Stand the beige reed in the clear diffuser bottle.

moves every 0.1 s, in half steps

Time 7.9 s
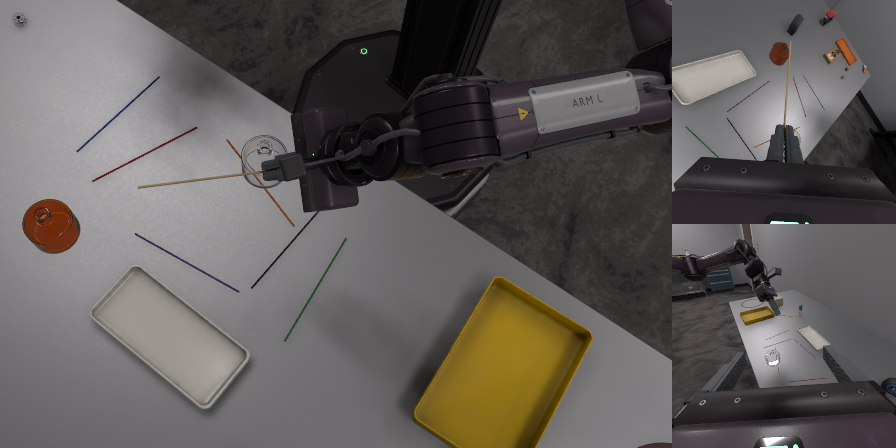C568 R438667421543537418413493451110e440657547 L483699348437575522485460590002e595660358

L503498501521474493500
L503498501544446485500
L503498501558430481500e495500498
L501498502565424477500
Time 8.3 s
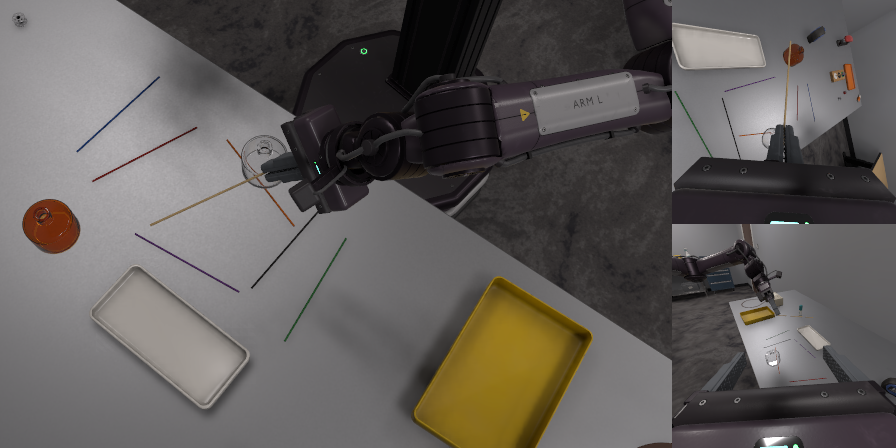C568 R438667422543537418413493451110e440657547 L484699348437575522453441565002e595660358

L501498502566422476500e493502499
L502500504566420476500e496496497
L503498501566420476500
L503498501566422476500e495498498
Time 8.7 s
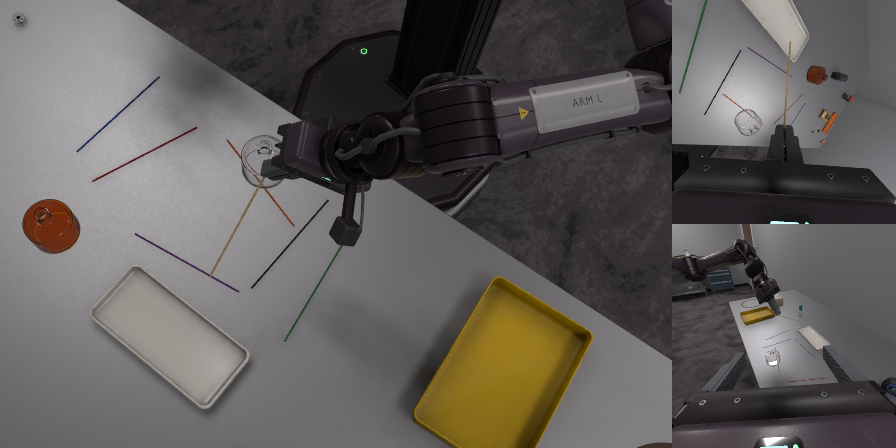C568 R438667422543537418413493451110e440657547 L484699348437575522422437493002e595660358

L503500501561428479500
L502496504552436483500
L500486518541456492500e504506503
L497472533531474499500
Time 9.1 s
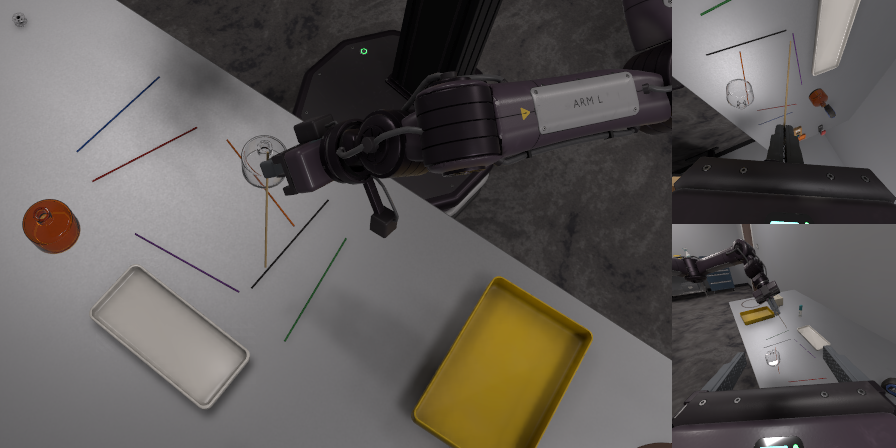C568 R438667421543537418413493451110e440657547 L483698349436573523433461437002e596661359

L498468542527480504500
L498470542526480506500
L497470540526480506500
L498472542525480505500
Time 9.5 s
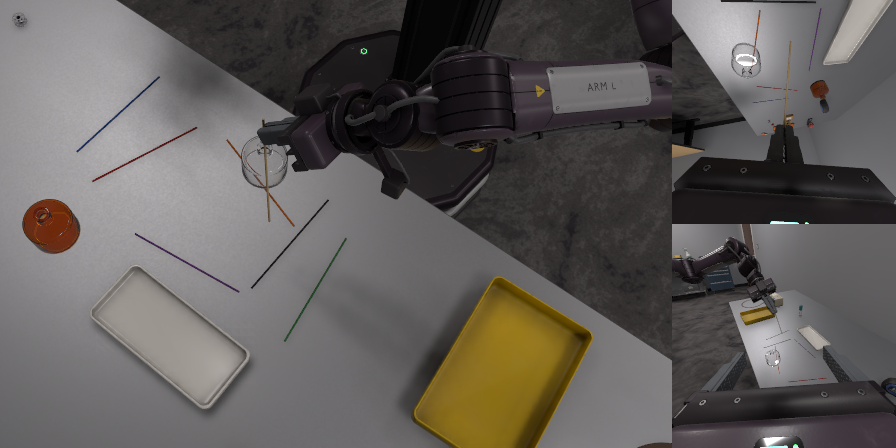C568 R438667422543537418413493451110e440657547 L482692358430566526445474421002e600663360

L497478545525482505500
L495482546526482506500
L495488546526480506500
L497498545523480506500
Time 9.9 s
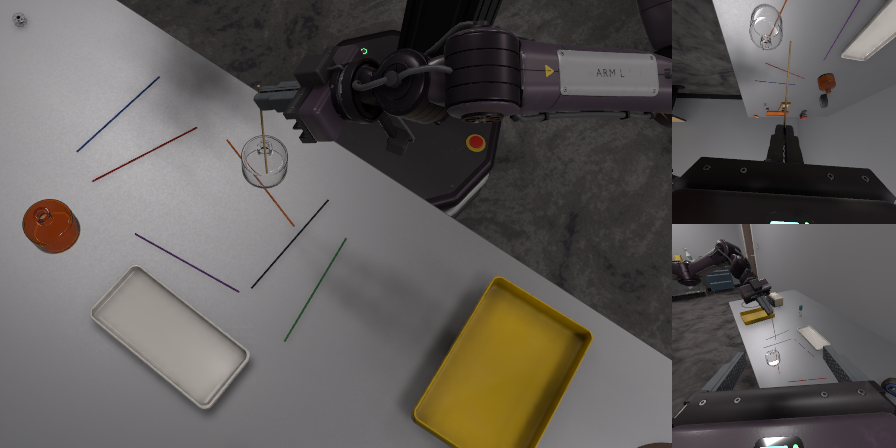C568 R438667422543537418413493451110e440657547 L481688368424558528459489410002e605666363

L498506535519484506500
L500510525515490503500
L501510515510494502500
L500506509505496502500
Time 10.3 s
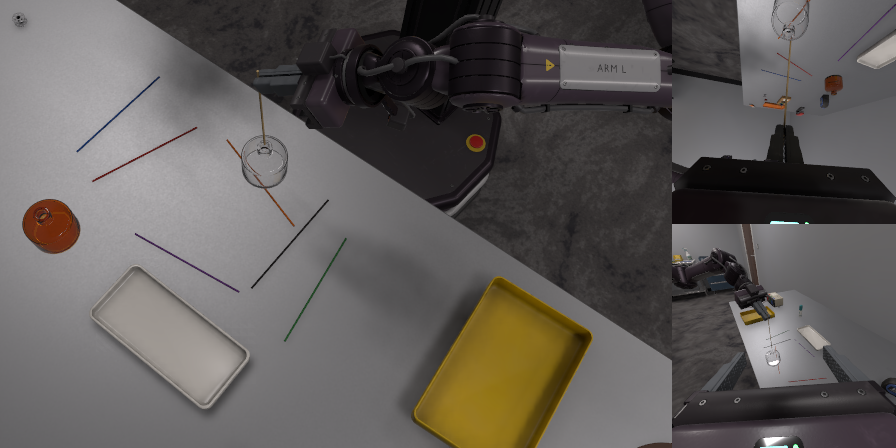C568 R438667422543537418413493451110e440657547 L480690374420553527467499406002e608669367

hold
hold
L503500501500498500500
hold
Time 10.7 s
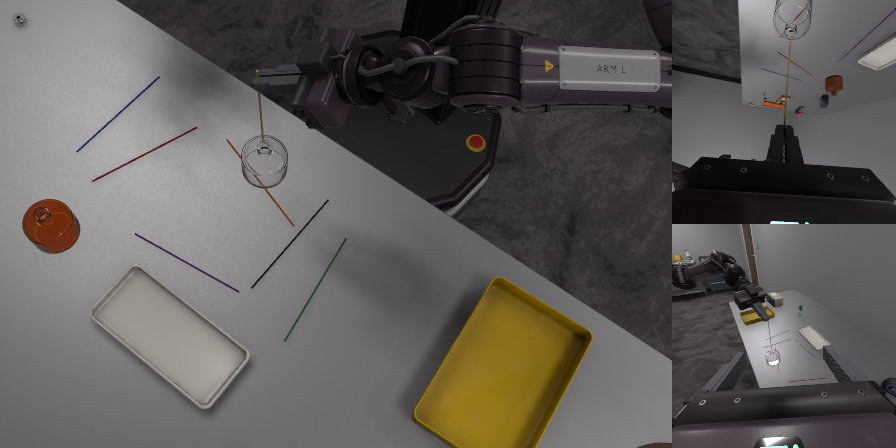C568 R438667422543537418413493451110e440657547 L480690374419552527468499405002e609669367

L503498501500500500500
L503500501
L503508501
L503514501
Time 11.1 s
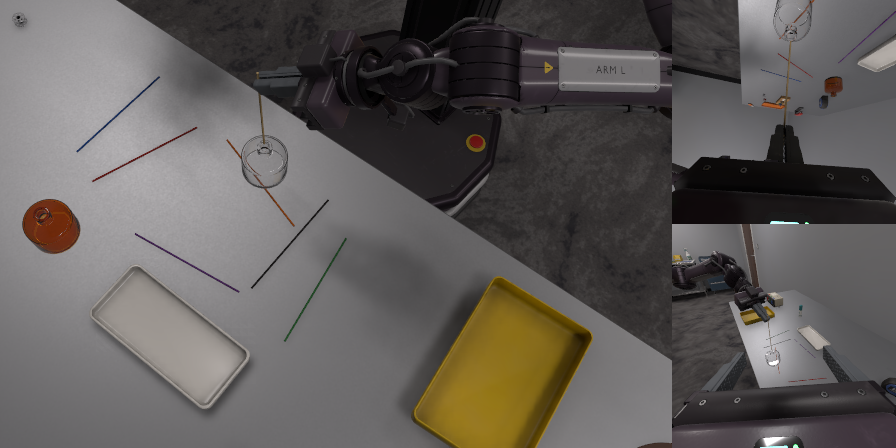C568 R438667422543537418413493451110e440657547 L480692374419553526469500405002e609669367

L502520499
L503524501
L503530501
L503534501
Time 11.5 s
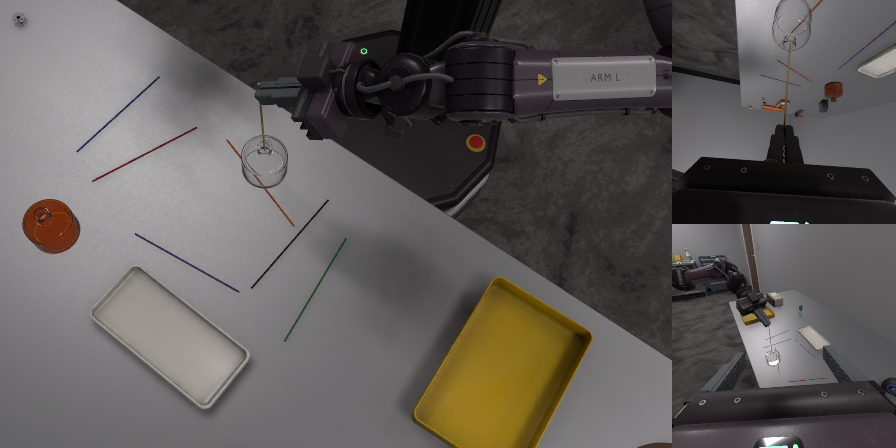C568 R438667422543537418413493451110e440657547 L480698374419552527469500405002e609671368

L503540501
L503542501
L503538501
L503532501
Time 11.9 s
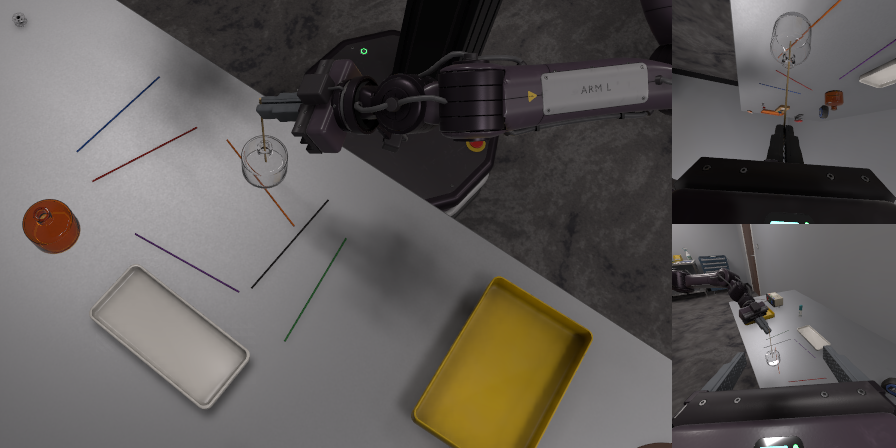C568 R438667422543537418413493451110e440657547 L480706374419552527469500405002e610673370

L503522501
L501514502
hold
L503502501
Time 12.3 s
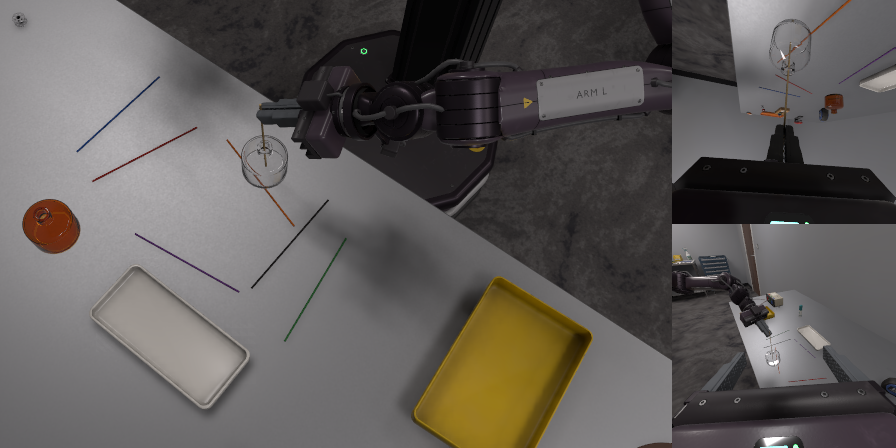C568 R438667422543537418413493451110e440657547 L480709374419552526469500405002e610675371

hold
L503498501
L503498501500500500528
hold
hold
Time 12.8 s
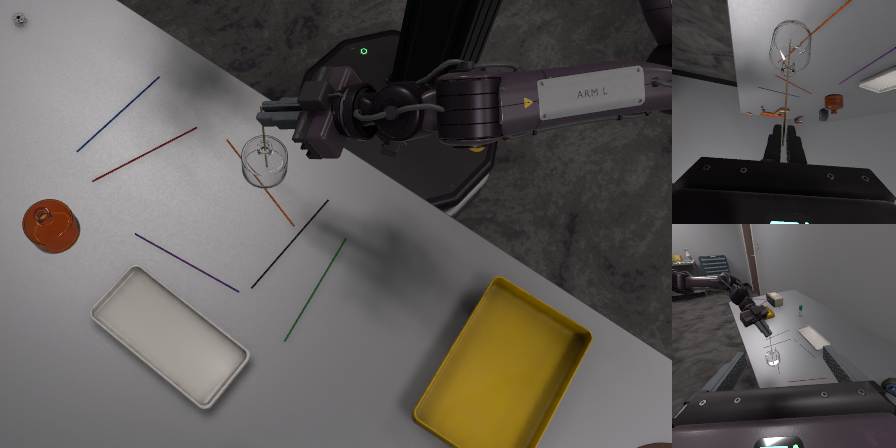C568 R438667422543537418413493451110e440657547 L480709374419553526469500405015e610674371

hold
hold
hold
L504496500500500500530
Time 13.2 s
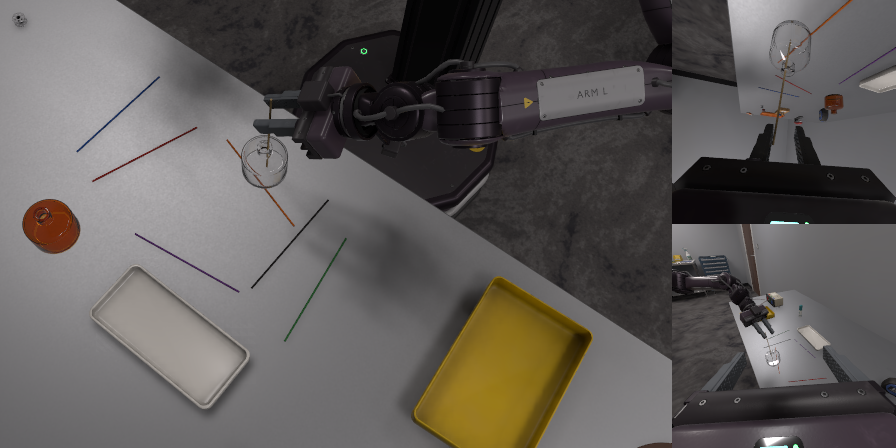C568 R438667422543537418413493451110e440657547 L480709374419553526469500405037e610674371

L516488496
L534478491
L557462483
L574450477
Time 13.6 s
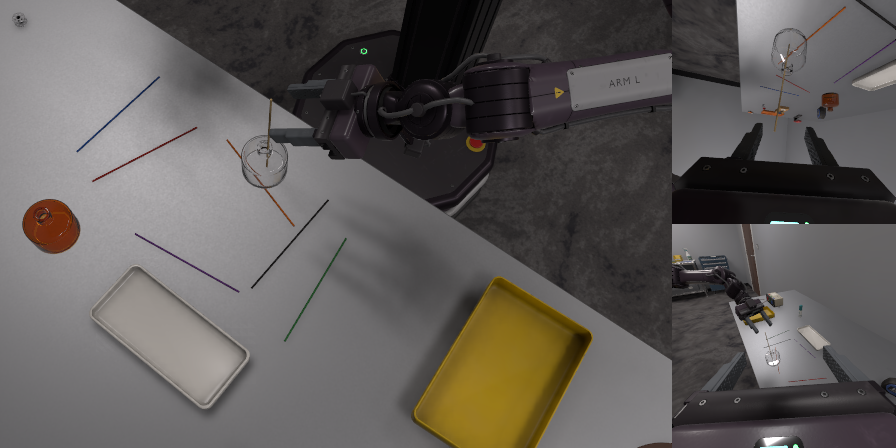C568 R438667422543537418413493451110e440657547 L489703371419553526469500405060e617668371

L579442474
L574444477501500502500e565380506
L557454483
L538468491
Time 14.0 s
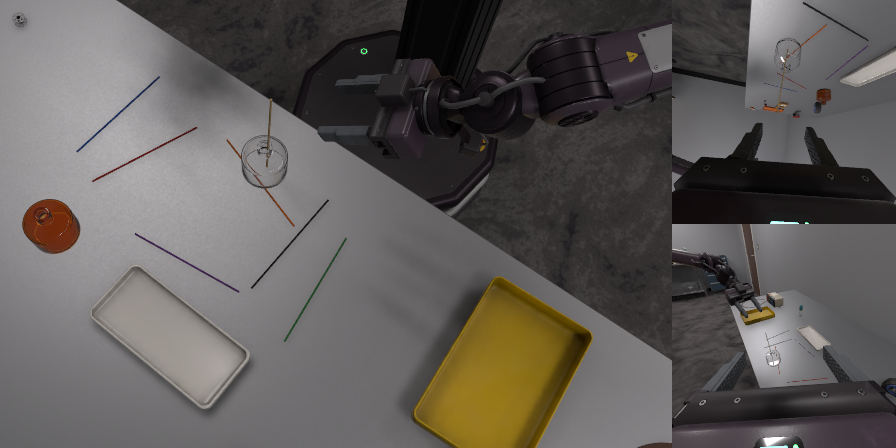C568 R439667422543537418413493451110e440657547 L502693366419552526469500405060e630643372

L520482496
hold
hold
hold
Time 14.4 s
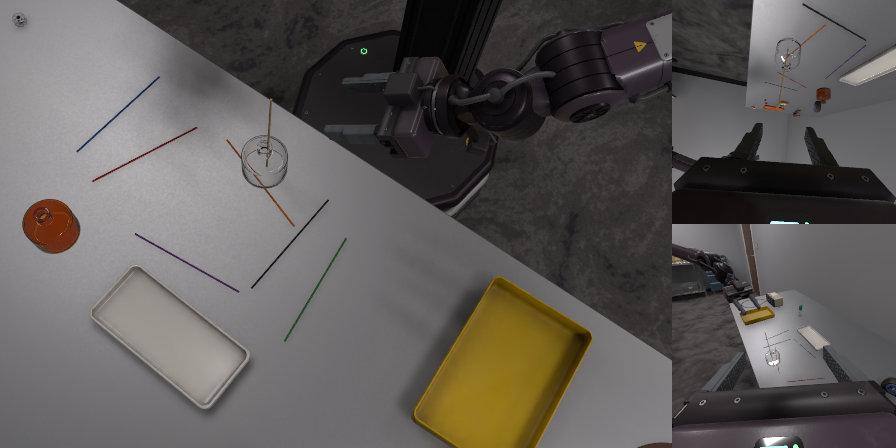C568 R438667422543537418413493451110e440657547 L504691366419552527469500405060e631632372

hold
L504498503
hold
hold
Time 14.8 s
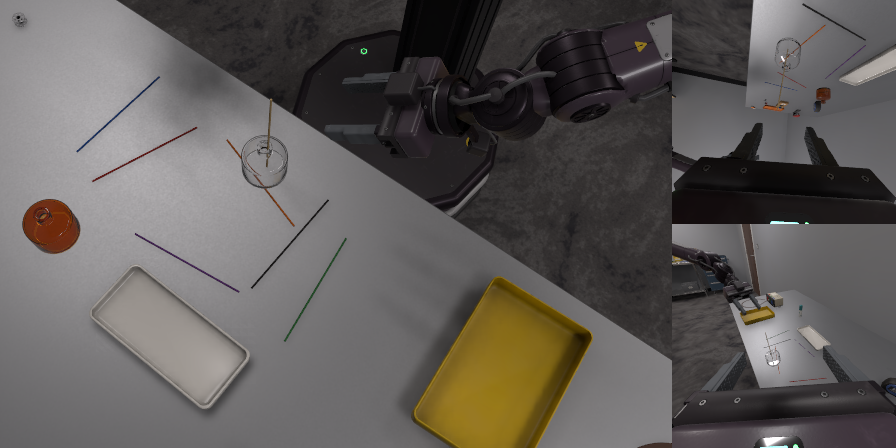C568 R438667422543537418413493451110e440657547 L504691366419552526469500405060e631632372

hold
hold
hold
hold
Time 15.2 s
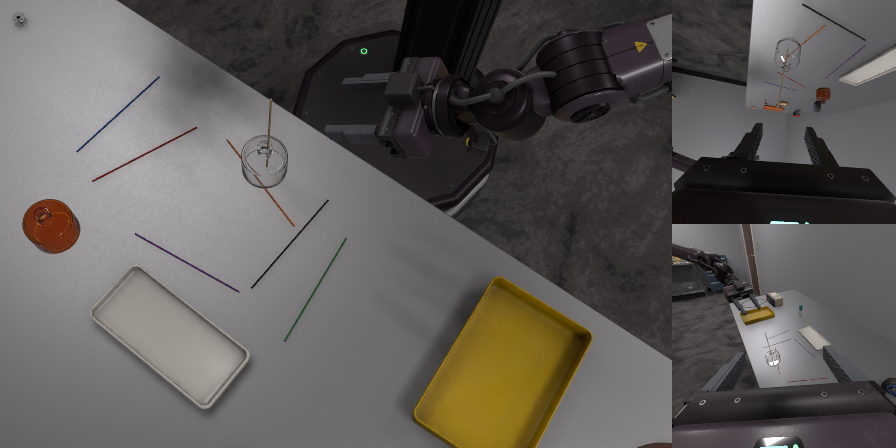C568 R438667422543537418413493451110e440657547 L504691366419552526469500405060e631632372

done
